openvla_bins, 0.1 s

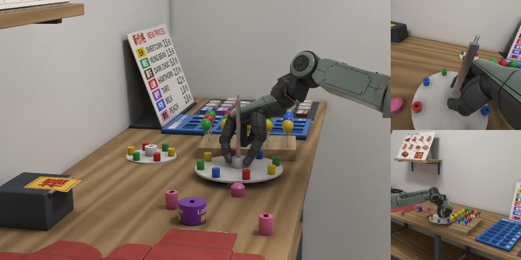R 104 66 1527, -20 98 -7, -83 -13 54, 24, tips 21 35 148, 31 78 149, 8 78 148, -14 52 68. Base. Camera 1324, -2 -97 -24

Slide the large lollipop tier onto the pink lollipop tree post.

128 128 128 128 128 128 57 128 128 128 128 128 128 128 128 128 128 128 128 128 128 128
